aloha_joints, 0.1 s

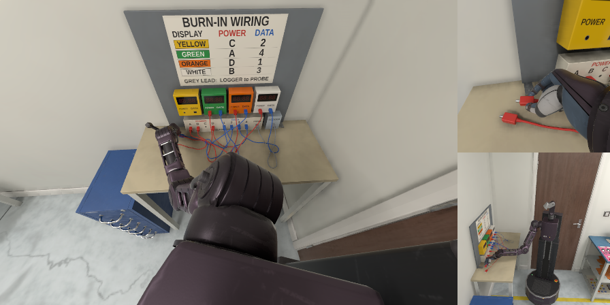R joints 31 9 53 74 -30 -48 67, 495 -566 41, 62 -16 -77, -25 -97 0, 3, tips 10 28 104, 15 50 106, 6 37 55, -9 34 50, -18 33 45. Torso joints 695. Base. Head -78 52. Camera 67 -77 609, 13 -60 -79, -98 -21 0
[0.539, 0.157, 0.922, 1.289, -0.526, -0.844, 1.175, 0.04, 0.010, 0.028, 0.104, 0.015, 0.050, 0.106, 0.006, 0.037, 0.055, -0.009, 0.034, 0.050, -0.018, 0.033, 0.045, 0.695, 0.000, 0.000, 0.000, -1.360, 0.909]

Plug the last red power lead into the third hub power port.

[0.549, 0.060, 0.948, 1.484, -0.687, -0.968, 1.263, 0.00, 0.016, 0.039, 0.101, 0.015, 0.037, 0.101, 0.006, 0.037, 0.054, -0.009, 0.035, 0.048, -0.018, 0.033, 0.044, 0.695, 0.000, 0.000, 0.000, -1.360, 0.909]
